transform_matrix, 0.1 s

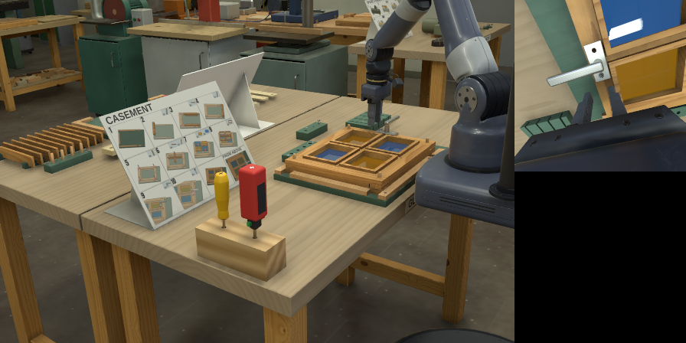R 444 -190 95, 4 0 -100, 1 100 0, 31. Base. Camera -336 1410 642, 57 -73 -38, -80 -60 -4
matrix: -0.999 0.007 0.035 0.444 0.007 1.000 0.000 -0.190 -0.035 0.000 -0.999 0.095; gripper: 0.031
base: 0.000 0.000 0.000

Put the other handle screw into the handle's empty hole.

matrix: -1.000 0.007 0.025 0.494 0.007 1.000 0.004 -0.211 -0.024 0.005 -1.000 0.094; gripper: 0.032
